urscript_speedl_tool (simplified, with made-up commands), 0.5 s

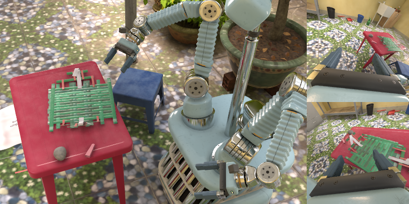R -138 1134 1406, -54 48 -69, -78 2 63, 88. L 181 1104 774, -92 36 15, 11 -13 99, 94. Camera 1832, 2 69 72, 100 -3 0

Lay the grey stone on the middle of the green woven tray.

right: speedl(in_tool([0.103, -0.026, 0.211, 0.10, -0.26, -0.13]), a=5)
right: rq_move(29)
left: speedl(in_tool([0.000, 0.000, 0.000, 0.00, 0.00, 0.00]), a=5)
left: rq_move(0)
